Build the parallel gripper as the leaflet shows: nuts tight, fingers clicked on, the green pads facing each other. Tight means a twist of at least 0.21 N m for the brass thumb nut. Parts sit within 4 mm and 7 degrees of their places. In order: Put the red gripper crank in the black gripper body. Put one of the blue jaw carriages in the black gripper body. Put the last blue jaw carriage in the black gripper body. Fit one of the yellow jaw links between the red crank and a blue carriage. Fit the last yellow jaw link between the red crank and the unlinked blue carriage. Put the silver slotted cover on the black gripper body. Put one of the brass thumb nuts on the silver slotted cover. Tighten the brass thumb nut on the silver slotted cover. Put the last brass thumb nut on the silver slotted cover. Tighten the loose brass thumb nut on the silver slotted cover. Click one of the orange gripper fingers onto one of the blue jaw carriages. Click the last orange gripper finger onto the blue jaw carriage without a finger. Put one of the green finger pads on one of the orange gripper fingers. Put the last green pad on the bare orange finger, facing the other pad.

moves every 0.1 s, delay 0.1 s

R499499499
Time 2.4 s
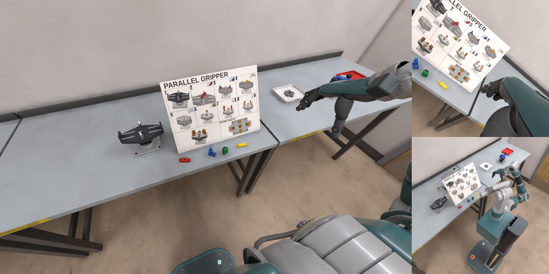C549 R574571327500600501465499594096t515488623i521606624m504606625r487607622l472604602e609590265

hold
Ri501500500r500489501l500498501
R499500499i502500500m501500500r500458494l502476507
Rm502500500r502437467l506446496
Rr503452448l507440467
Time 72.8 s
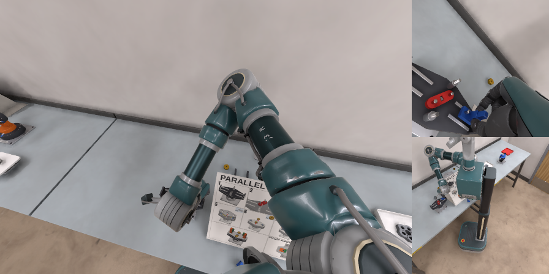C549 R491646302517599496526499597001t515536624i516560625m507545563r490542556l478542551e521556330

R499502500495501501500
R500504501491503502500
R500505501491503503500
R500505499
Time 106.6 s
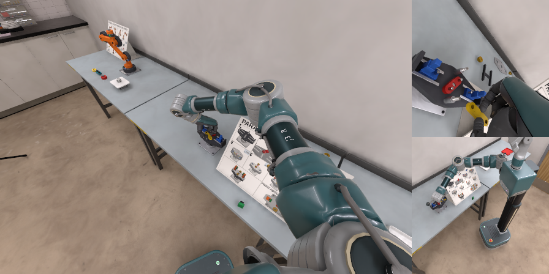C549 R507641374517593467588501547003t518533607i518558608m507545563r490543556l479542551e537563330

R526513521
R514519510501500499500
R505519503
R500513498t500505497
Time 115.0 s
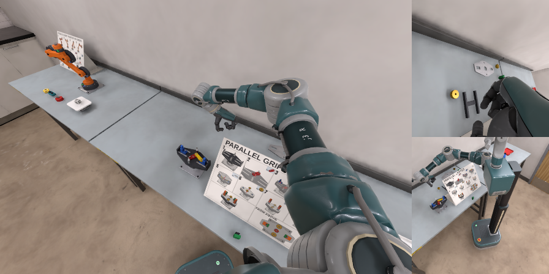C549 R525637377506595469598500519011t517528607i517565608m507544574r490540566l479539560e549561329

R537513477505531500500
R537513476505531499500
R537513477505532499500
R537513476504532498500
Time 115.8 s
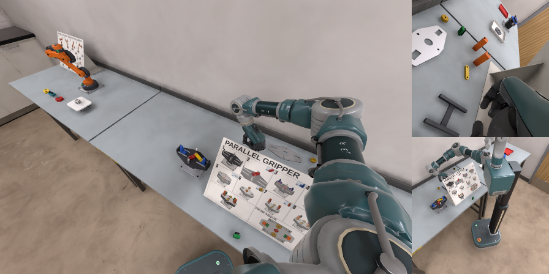C549 R556649358489599489573500432011t517528607i517565608m507544574r490540566l479539560e577566318

R536513477502531496500
R535513477502531495500
R535514477502531495500
R535514478502531496500
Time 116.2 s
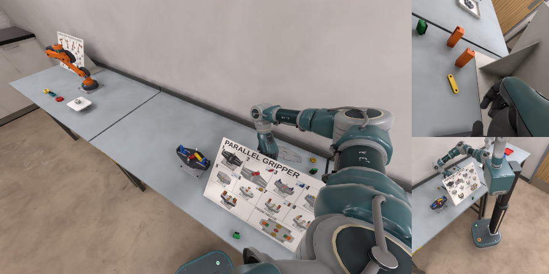C549 R571655349492600497537500407011t517528607i517565608m507544574r490540566l479539560e588567310

R533513479501529496500
R529512481500526496500
R524513484500522496500
R520514487500518497500
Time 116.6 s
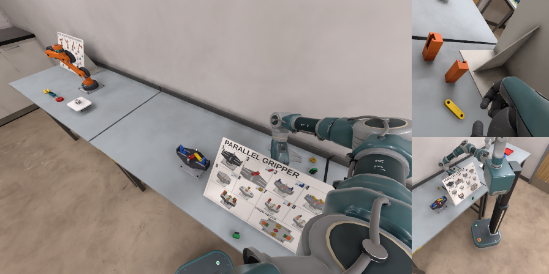C549 R584661341497600500498500400011t517528607i517565608m507544574r490540566l479539560e596568303

R513516490500512498500e500504499
R507516494500506499500
R501510498
R500504498
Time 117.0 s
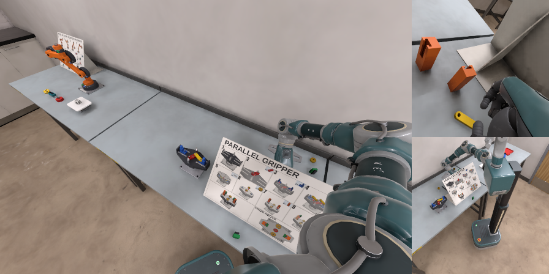C549 R589668338500600500483500401011t517528607i517565608m507544574r490540566l479539560e597569301

hold
hold
R499506499t500498500i500503500
R499514500
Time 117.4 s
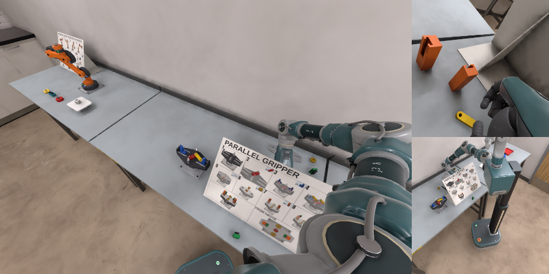C549 R589668338500600500484500401011t517528607i517565608m507544574r490540566l479539560e597570301

R500518501
R500516500
R500513499
R500510498
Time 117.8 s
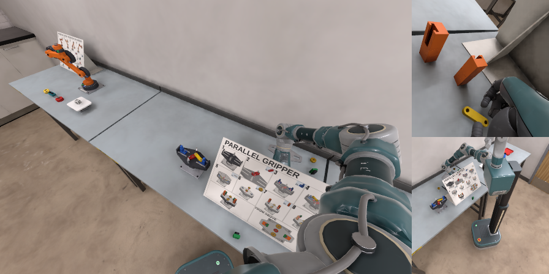C549 R589674339500600500484500401014t517526607i517568608m507544574r490540566l479539560e594574303

R500506499
hold
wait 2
R499500499
R499502499
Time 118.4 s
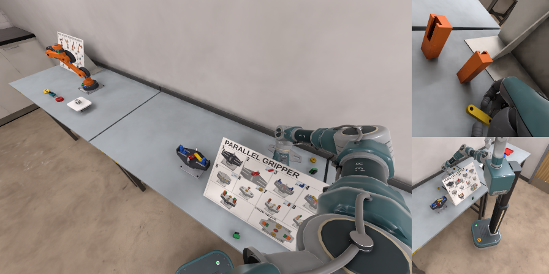C549 R589678339500600500484500401014t517526607i517568608m507544574r490540566l479539560e592576304

R499503498
R499503498500501500500
R499504499
R499499499500500500500
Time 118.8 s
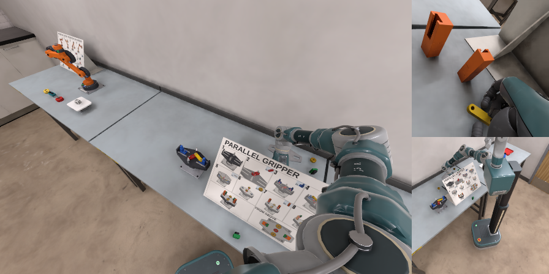C549 R589679339500600500483500401014t517526607i518567608m507544574r490540566l479539560e592577305

hold
hold
hold
hold
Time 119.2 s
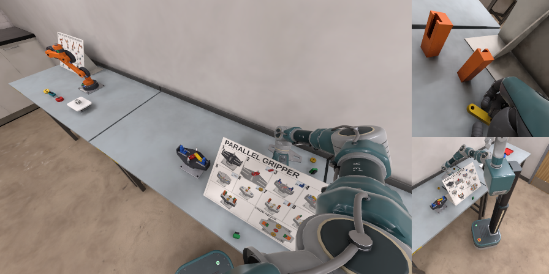C549 R589679339500600500483500401014t517526607i517568608m507544574r490540566l479539560e592577305

hold
Rt500501500i499499500
Rt500505500i500495500
hold
Ri500495500
Rt500502500i500495500
Ri500495500
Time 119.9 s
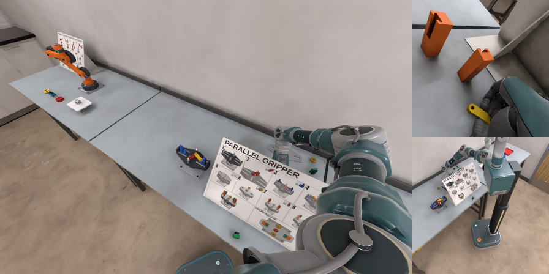C549 R589679339500600500483500401008t517531607i518563608m507544574r490540566l479539560e592577305

Rt500502500i500495500
Rt500503500i500495500
Rt500501499i500499499
R500500499t501503497i501497497m500500498r500500498l500500498
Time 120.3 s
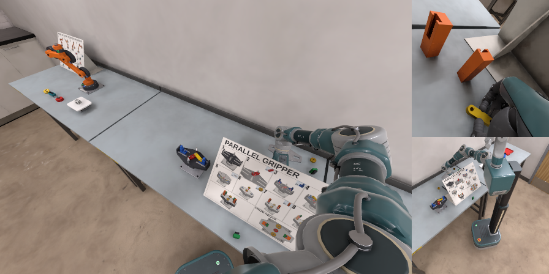C549 R589679339500600500483500401004t517532607i518558608m507544574r490540566l479539560e592577305

Rt501505496i501495496m500500497r500500497
R499500498m500500497l501500497
R499500498t500505498i501493498m500500497r500500497
Rm500500497r500500497l501501498
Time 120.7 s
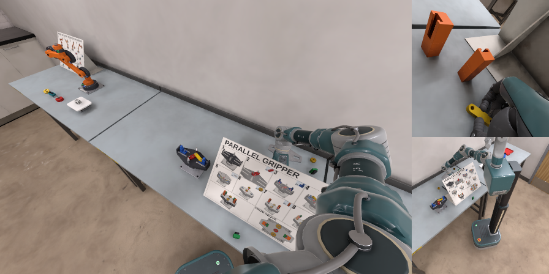C549 R589679339500600500483500401003t518533606i518559607m507544571r491540563l479539557e592577305

Rm500500497l500500498
Rm500500497r500500497l500500498
hold
Ri501494497m500500497r499500497l500501498
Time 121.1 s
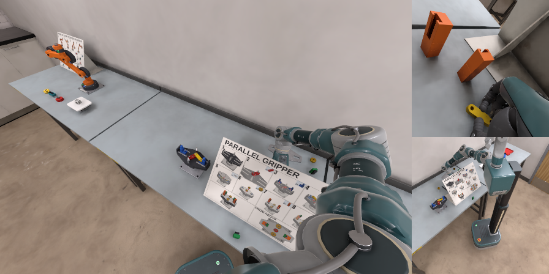C549 R589679339500600500483500401003t518533606i518558608m507544567r491540560l479540554e592577305

hold
hold
Rm500501498r500501499l500501498
hold
hold
Rr500502499
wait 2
R499485499
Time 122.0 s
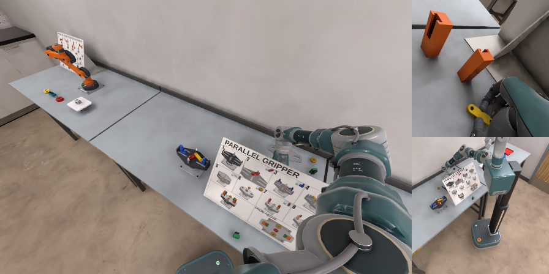C549 R589679339500600500483500401003t518533606i518558608m507545563r490542556l478541551e592577305

R499470499
R496452501501498500500
R490444503500494500500
R479442510500488500500
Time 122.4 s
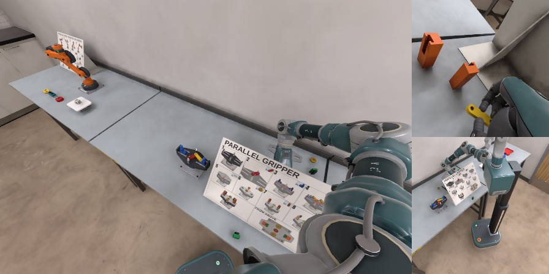C549 R588665339500600501485501401003t518533606i518558608m507545563r490543556l478541551e596570301

R469449516500482500500
R457461522500475499500
R449474526500470499500
R443486528500467499500
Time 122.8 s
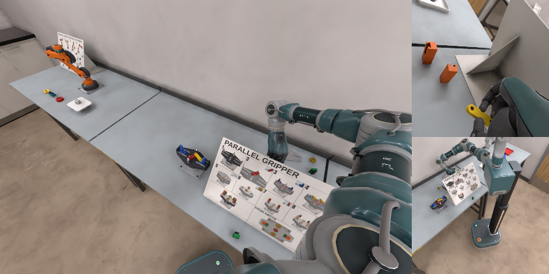C549 R577648345500600501508501400003t518533606i518558608m507545563r490543556l478541551e596564303

R442493529500467500500e456502535
R442497528500467500500
R442497529500466500500
R443498528501466499500
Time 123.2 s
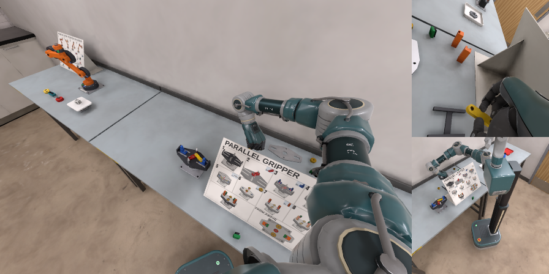C549 R552644359500600500557500418003t518533606i518558608m507545563r490543556l478541551e580565317

R442497528501466500500
R443498526501466500500
R443498523501466500500
R444497516501466500500
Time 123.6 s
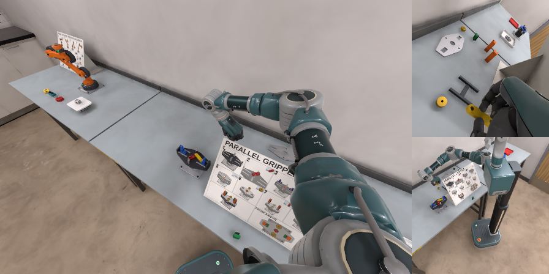C549 R532644370500600500586500448003t518533606i518558608m507545563r490543556l478541551e559566326

R445497508501466500500
R447497498501466500500
R447496488501467500500
R449496476501467500500
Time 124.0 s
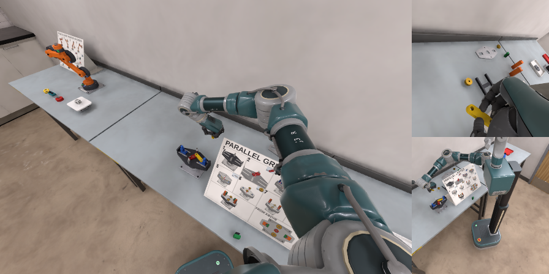C549 R507643375500600500600500500003t518533606i518558608m507545563r490543556l478541551e544565330

R451497466500467501500
R455497461500468501500
R459500462500471500500e484493501
R468507469500478500500
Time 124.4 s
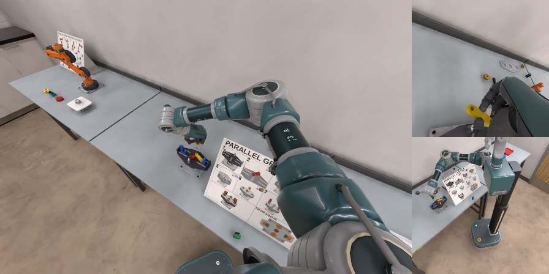C549 R488641363500600500590500544003t518533606i518558608m507545563r490543556l478541551e538562331

R477515478500484500500
R488520488
R496520495500497501500
R500513499i502493496
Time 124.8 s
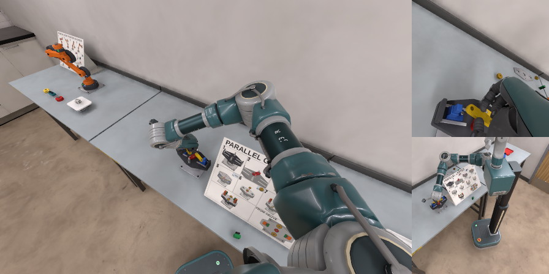C549 R480647356500600500579499561003t518533606i518558608m507545563r490543556l478541551e532563331

R500505499
hold
hold
R499500499500502500500
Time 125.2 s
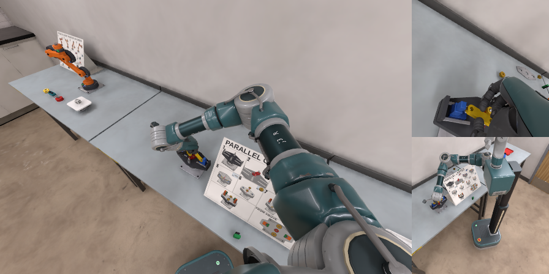C549 R479650356500600500579500561003t518533606i520558608m507545563r490543556l478541551e532565330

R499503499500504500500
R499505498500505500500
R499506498500504500500
R499505498500503500500
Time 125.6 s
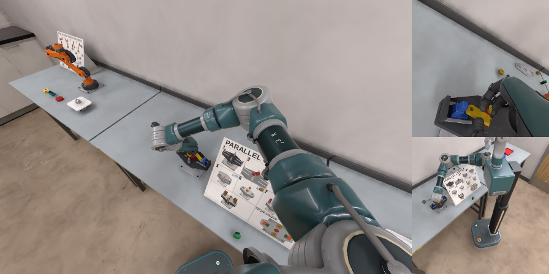C549 R479651355500600500582500557003t518533606i520558608m507545563r490543556l478541551e531566330

R499504499
R499503499
R500504499
R500505498
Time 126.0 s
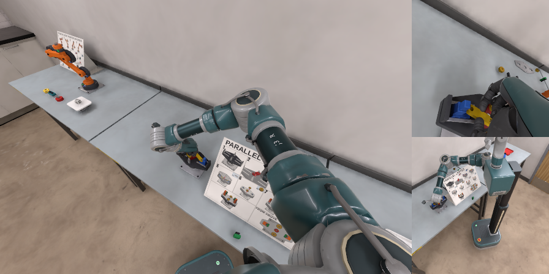C549 R479653356500600500583500555003t518533606i520558608m507545563r490543556l478541551e530568330

R500505498
R499504499
R499503499
hold
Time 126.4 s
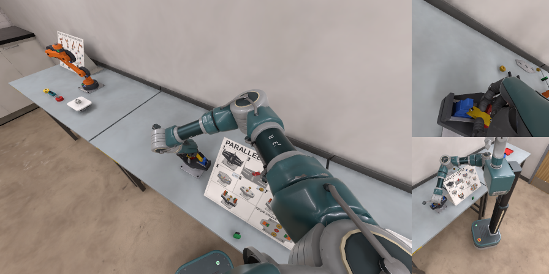C549 R479655356500600500583500555003t518533606i520558608m507545563r490543556l478541551e529569330

hold
hold
hold
R500501498t500504499i500494497
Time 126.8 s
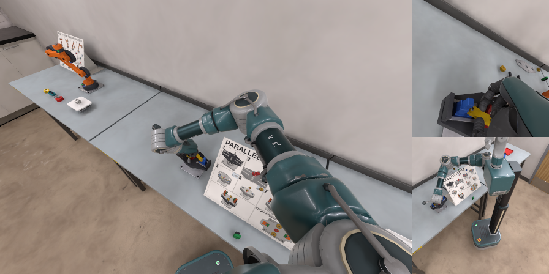C549 R479655356500600500583500555003t518534606i520558607m507545563r490543556l478541551e529569330

Rt500502500i500497499
Rt500499500i501500500
Ri500501500
Rt500498500i500502500
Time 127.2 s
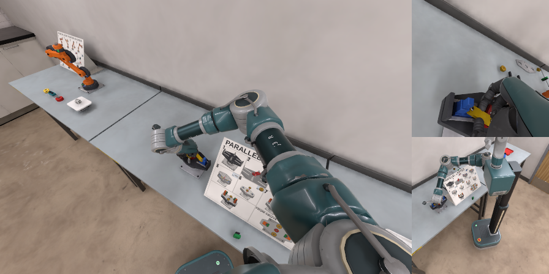C549 R479655356500600500583500555004t518533606i520559608m507545563r490543556l478541551e529569330

Rt500497500i500502500
R500500499t500496500i500504500
Rt499491501i498510500m500499505r500500503l500500503
Rt499490501i498512500m500499506r500499504l500499503
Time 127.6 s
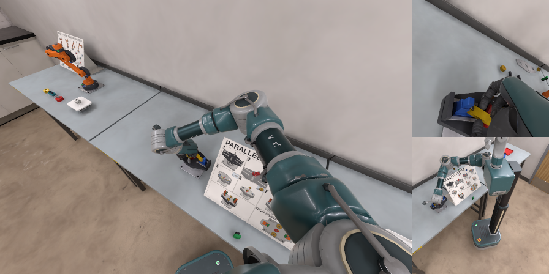C549 R479656355500600500583500555010t518529606i519563608m507545563r490543556l478541551e529569330

Ri498509500m500500506r500498507l501498506
Rt500497499i498507500m499500506l500499503
Ri498505500m499500505r500501503l500500503
Ri498505500r500500502l500500502
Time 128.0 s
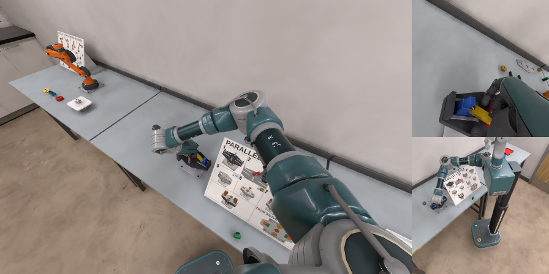C549 R479656355500600500583500556023t517520606i518572607m506544572r490541563l478540556e530569330

Ri498505500r500500502
Ri497505501m500500501l500500501
Rr500499501l500500501
hold
R502490498
R503477499
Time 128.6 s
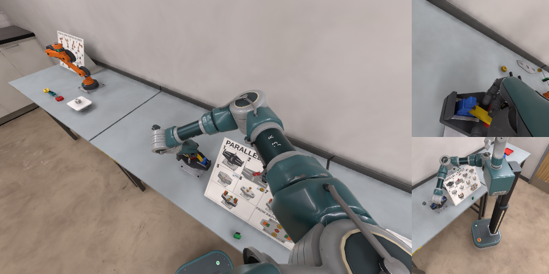C549 R479656355500600500583500556024t517520606i516574608m506544574r490540566l478540559e530569329

R514469503
R527471510i499500500
R542480517i500498500
R550490521i500497499
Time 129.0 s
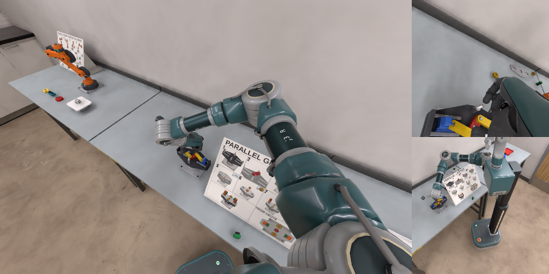C549 R486645358499600500583500556025t517520606i516577608m506544574r490540566l478540559e536563331

R555498523
R556500523501500499500i500499500
R557500521501499499500
R557499519
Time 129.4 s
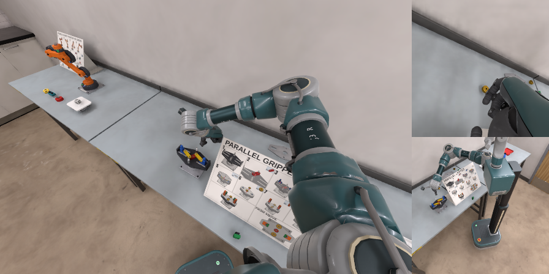C549 R506644366500600500583500555024t517520606i516574607m506544574r490540566l478540559e555559329

R559500515500498500500
R559500512501496500500
R560500508501495500500
R560499505500494500500
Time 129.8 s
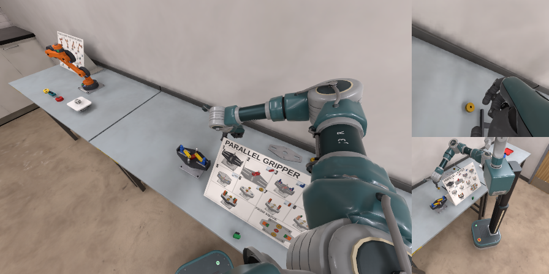C549 R533644373500600501581500559024t517520606i516574608m506544574r490540566l478540559e573557322

R561499500500493500500e545494470
R561499497501492500500e543496466
R560499493501490500500e543497462
R560500490500489499500e541500457
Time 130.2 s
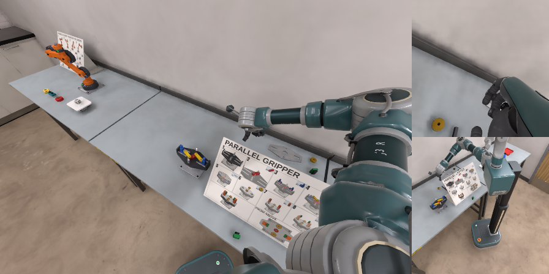C549 R558644373500600500574500567024t517520606i516574608m506544574r490540566l478540559e591555309

R559501488500489500500e538506452
R560501488501490500500
R560505488501490500500
R557511489501490499500
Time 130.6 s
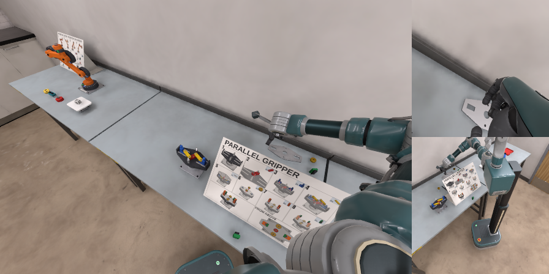C549 R583645368500600500563500578024t517520606i516574608m506544574r490540566l478540559e606556291

R550520490500491500500
R541528492500492500500
R528533494501495500500
R516534495501497500500
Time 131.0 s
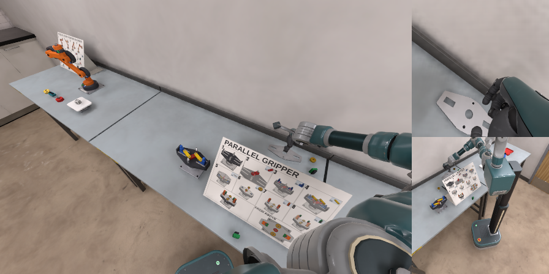C549 R602655365500600499553501585024t517520606i516574608m506544574r490540566l478540559e612557280

R506529497
R502524497
R500515498500500500500
hold
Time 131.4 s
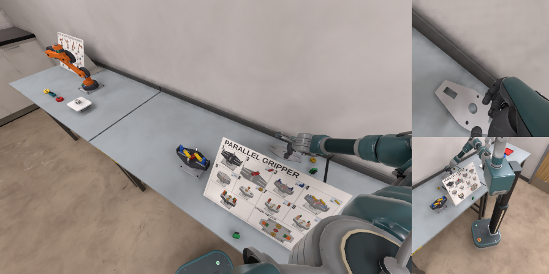C549 R605665364500600500551500586024t517520606i516574608m506544574r490540566l478540559e609559285

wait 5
R499499499
hold
R499499499
hold
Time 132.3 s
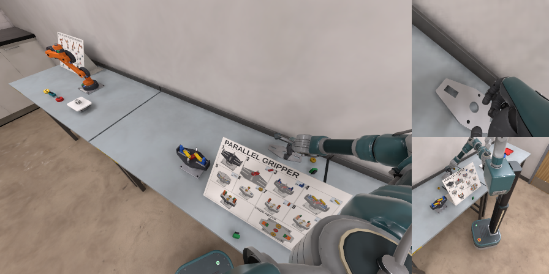C549 R605667364500600500551500586024t517520606i516574608m506544574r490540566l478540559e609559287

hold
R500508499
R501516499500501500500
R502521499e491511513
R501519499500501500500e492513511
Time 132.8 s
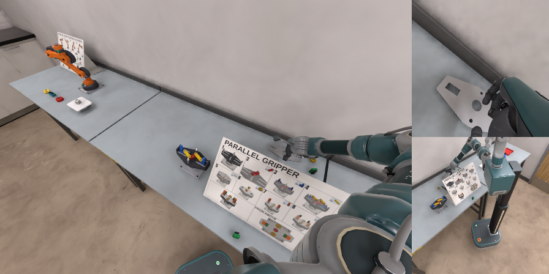C549 R606671364500600500552500586024t517520606i516574608m506544574r490540566l478540559e607560289

R501516498
R500511498
R499506498
hold
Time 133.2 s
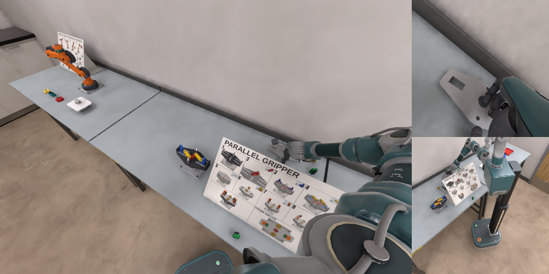C549 R606677364500600500552500585024t517520606i516574608m506544574r490540566l478540559e605564292

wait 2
R500500499
R500502499
R500503499
R499504499
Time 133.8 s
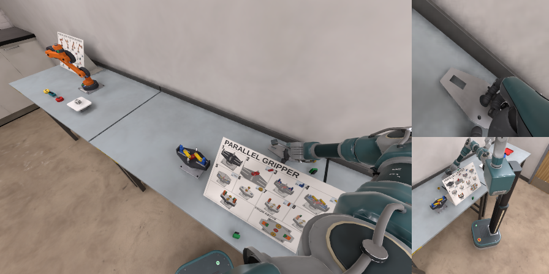C549 R606678364500600500552500585024t517520606i516574608m506544574r490540566l478540559e604565293

R499499499
hold
R500499499
hold
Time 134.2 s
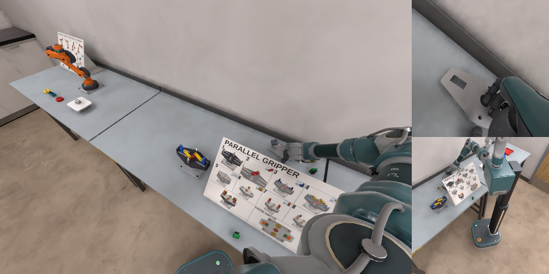C549 R606678365500600500552500585024t517520606i516574608m506544574r490540566l478540559e604565293

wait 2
Ri500498500
Rt500504501i501495500
R499499499500501500500i501495500
Rt500503500i501495500
Rt500503500i500495500
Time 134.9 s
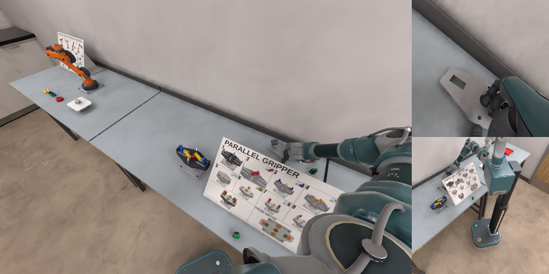C549 R606678364500600500553500585019t517523607i517570608m506544574r490540566l478540559e604565293

Ri499500500
Rt501503500i500501500
Rt501503500
R500500498t500501500i500499500
